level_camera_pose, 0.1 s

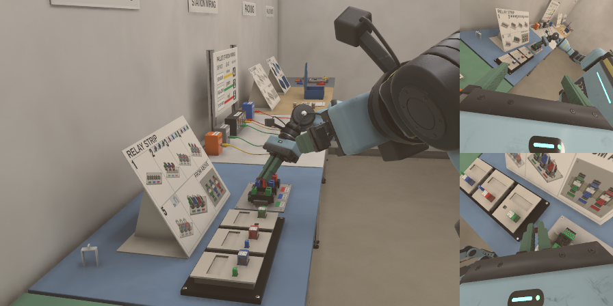R 92 427 1222, -56 72 -40, -58 0 81, 8. L 138 116 507, -11 34 94, 93 -29 21, 110. Base. Camera 542, -1 28 96, 100 3 0
R523607556444572460442500581008 L534529377489534594593471521110 B500500500

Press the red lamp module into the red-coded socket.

R525607564438572470456500590000
